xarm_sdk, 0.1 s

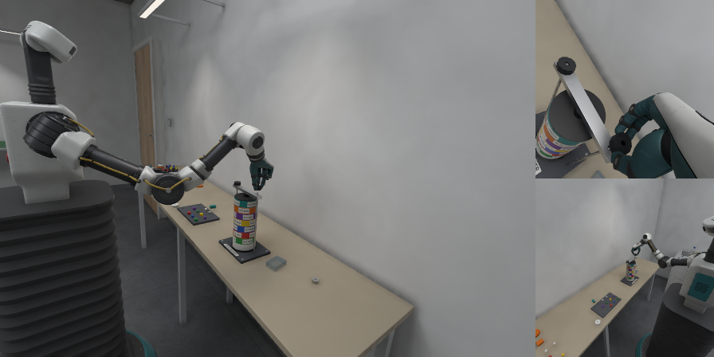R 619 -321 314, 0 0 -100, 87 50 0, 20, tips 14 29 124, 24 64 125, 6 66 125, -10 43 56, -22 42 51. Base. Camera 56 -1110 609, 59 76 -26, 80 -60 7
arm.set_servo_cartesian([619.4, -320.7, 314.4, -180.0, 0.0, 120.0])
arm.set_gripper_position(181)
arm.move_thumb(14.4, 29.5, 123.6)
arm.move_index(24.1, 64.1, 124.9)
arm.move_middle(5.8, 65.7, 124.8)
arm.move_ring(-9.9, 42.9, 55.8)
arm.move_little(-21.9, 41.9, 50.6)
base.move(0.0, 0.0, 0.0)

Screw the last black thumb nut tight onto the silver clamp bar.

arm.set_servo_cartesian([618.9, -321.2, 308.2, -180.0, 0.0, 119.9])
arm.set_gripper_position(53)
arm.move_thumb(16.2, 50.8, 116.5)
arm.move_index(22.2, 52.6, 121.1)
arm.move_middle(6.1, 54.3, 119.8)
arm.move_ring(-10.0, 43.1, 55.7)
arm.move_little(-21.5, 41.9, 50.5)
